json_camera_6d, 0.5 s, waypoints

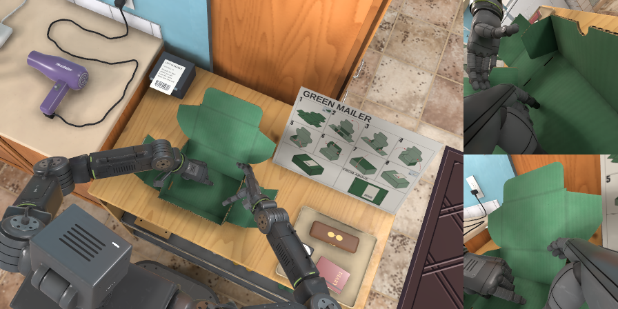R -5 88 1421, -81 -2 59, 32 -85 41, 81, tips 13 -26 94, 17 105 94, 3 105 95, -9 107 92, -25 101 75. L -107 82 1505, 3 25 97, -96 -25 9, 57, tips 13 10 103, 13 -84 105, 5 -37 62, -8 -34 55, -18 -33 50. Base. Camera 2230, 2 -35 -94
{"right": {"position": [-0.005, 0.088, 1.421], "rotation": [-0.493, -0.523, -0.695, 0.322, -0.852, 0.413], "gripper": 0.081, "thumb": [0.013, -0.026, 0.094], "index": [0.017, 0.105, 0.094], "middle": [0.003, 0.105, 0.095], "ring": [-0.009, 0.107, 0.092], "little": [-0.025, 0.101, 0.075]}, "left": {"position": [-0.107, 0.082, 1.505], "rotation": [-0.269, 0.934, -0.236, -0.963, -0.254, 0.093], "gripper": 0.057, "thumb": [0.013, 0.010, 0.103], "index": [0.013, -0.084, 0.105], "middle": [0.005, -0.037, 0.062], "ring": [-0.008, -0.034, 0.055], "little": [-0.018, -0.033, 0.050]}, "base": [0.000, 0.000, 0.000]}

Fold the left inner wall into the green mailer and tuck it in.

{"right": {"position": [-0.023, 0.122, 1.412], "rotation": [-0.492, -0.526, -0.694, 0.322, -0.850, 0.417], "gripper": 0.081, "thumb": [0.013, -0.026, 0.094], "index": [0.017, 0.104, 0.094], "middle": [0.003, 0.105, 0.095], "ring": [-0.011, 0.105, 0.093], "little": [-0.025, 0.101, 0.075]}, "left": {"position": [-0.111, 0.082, 1.504], "rotation": [-0.271, 0.931, -0.244, -0.963, -0.259, 0.081], "gripper": 0.049, "thumb": [0.016, 0.006, 0.103], "index": [0.015, -0.075, 0.107], "middle": [0.005, -0.037, 0.061], "ring": [-0.008, -0.034, 0.055], "little": [-0.018, -0.033, 0.050]}, "base": [0.000, 0.000, 0.000]}
